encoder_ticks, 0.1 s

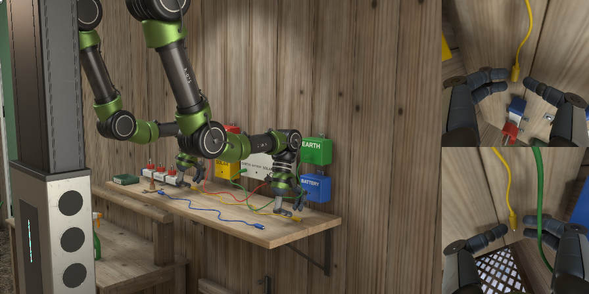R joints -2 15 75 -5 -109 4, 570 -235 25, 35 -12 -93, 93 0 36, 22, tips 0 -20 129, 12 19 130, -12 19 131. L joints 4 14 76 -7 -108 -1, 563 283 24, 36 12 -93, -93 -1 -36, 22, tips 0 20 130, 12 -19 131, -12 -19 130. Torso joints 831. Base. Camera -603 -1251 499, 64 75 -17, 76 -65 -1
2030,2216,2897,1989,813,2096,22,0,-20,129,12,19,130,-12,19,131,2097,2204,2912,1969,819,2033,22,0,20,130,12,-19,131,-12,-19,130,831,0,0,2048

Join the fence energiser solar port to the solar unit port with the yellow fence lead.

2030,2222,2875,1990,828,2097,19,0,-18,128,12,18,129,-12,17,130,2101,2210,2893,1967,835,2001,20,0,18,129,12,-18,131,-12,-18,130,831,0,0,2048
